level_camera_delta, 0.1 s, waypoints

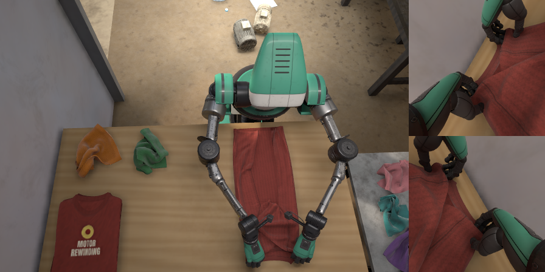R 208 1359 38, -12 99 -8, 46 -1 -89, 22, tips 14 32 123, 21 69 125, 4 68 125, -13 66 122, -27 68 109. L 400 1359 54, 12 99 -6, 41 1 91, 25, tips 15 -29 124, 21 -70 125, 4 -69 125, -13 -66 122, -28 -68 109. Base. Camera 2176, 0 92 40, 100 0 0

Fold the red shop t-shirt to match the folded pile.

R497506500501500500478t504526489i499484495m500492497r500499500l500499500 L503507500502501499475t504471488i499518495m500509497r500501500l500501500 B501500500
